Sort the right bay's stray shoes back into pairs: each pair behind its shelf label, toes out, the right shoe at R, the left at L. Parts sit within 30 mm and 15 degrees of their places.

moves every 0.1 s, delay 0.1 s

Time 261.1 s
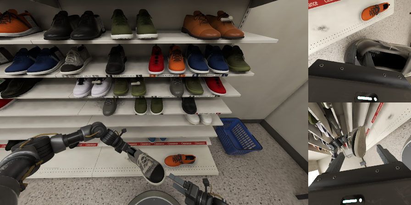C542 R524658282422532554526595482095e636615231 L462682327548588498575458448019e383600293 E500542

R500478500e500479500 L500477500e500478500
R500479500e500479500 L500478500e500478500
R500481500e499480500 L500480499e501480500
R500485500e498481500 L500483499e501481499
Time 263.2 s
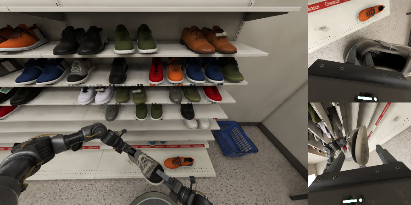C542 R508662288427534559530594482092e620629231 L462684327548588498575458448019e383601293 E500542

R485507511
R491504507
L501498499
hold
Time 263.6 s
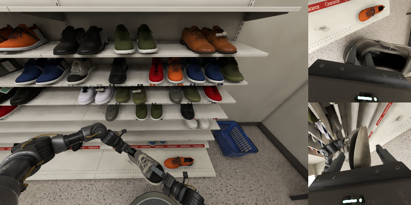C542 R502665293427534559530594482092e614632235 L462684327548588498575458448019e383601293 E500542

R500500499500500500460
R500500499500500500460
R500500500500500500460
R500499500500500500460e501499504
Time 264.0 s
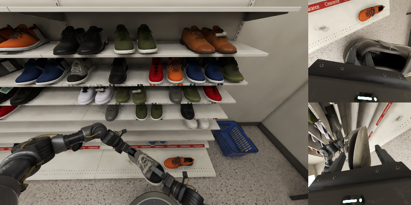C542 R502665293427535558530594482072e614632235 L462683327548588498575458448019e383601293 E500542

R500499500500500500460
R500499500500500500490 L500499500
R500500500500500500490
R500500500500500500490
